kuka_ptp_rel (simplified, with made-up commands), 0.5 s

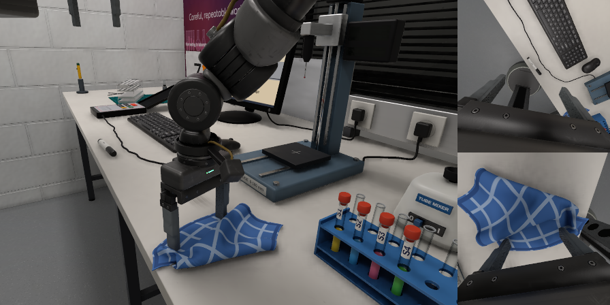R joints -38 84 -37 132 -21 -45 38, 104 -436 13, 0 0 -100, -88 47 0, 99. L joints 133 -11 -126 99 -38 35 -157, 455 -38 346, 0 0 -100, 0 -100 0, 110. Torso joints 785. Camera -274 -563 295, 92 19 -35, 22 -98 2

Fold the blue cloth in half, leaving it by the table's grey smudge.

R: PTP_REL {A1 -1.24, A2 0.49, A3 -0.72, A4 0.00, A5 2.78, A6 -0.02, A7 17.75}
